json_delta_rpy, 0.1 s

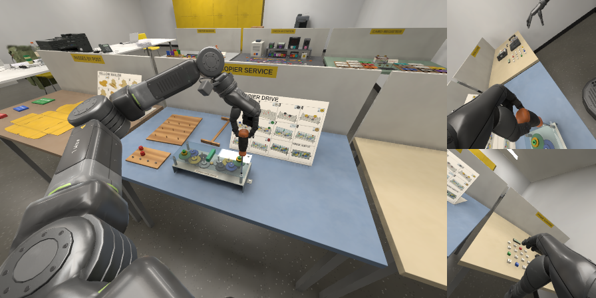R 406 -412 222, 42 2 -91, 91 4 42, 96, tips 15 -12 123, 21 106 124, 4 106 125, -13 107 122, -28 104 102. L 460 262 290, 0 0 -100, -41 91 0, 12, tips 15 -26 124, 16 -61 125, 7 -45 62, -11 -43 56, -22 -42 51. Base. Head 37 38. Camera 82 52 588, 60 47 -64, 60 -80 -3

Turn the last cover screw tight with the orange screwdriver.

{"left": {"position": {"x": 0.0, "y": 0.0, "z": 0.4}, "rotation": {"roll": 0.4, "pitch": 0.4, "yaw": 7.0}, "grip": 0.00}}
